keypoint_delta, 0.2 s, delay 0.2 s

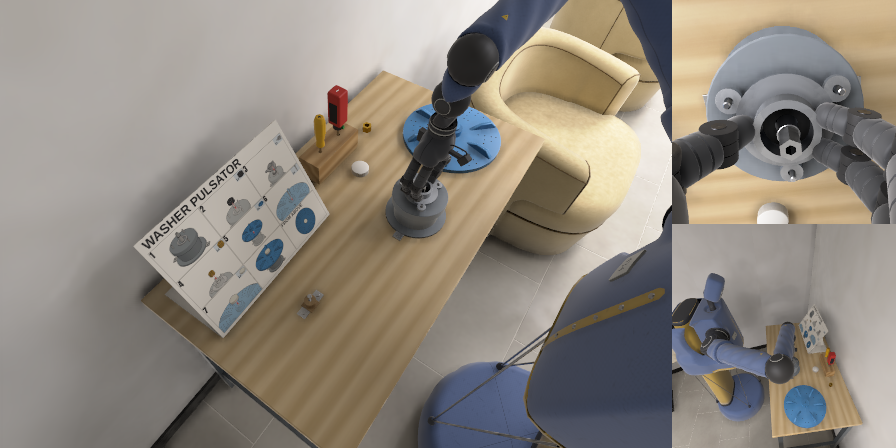R 219 820 682, -4 100 -2, -71 -4 -70, 44, tips 0 -33 176, 15 33 178, -15 34 178. Base. Camera 940, 0 82 57, 100 0 0

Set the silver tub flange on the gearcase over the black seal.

R500500499503501504497500498t500497500i500503500m500503500 B500500500
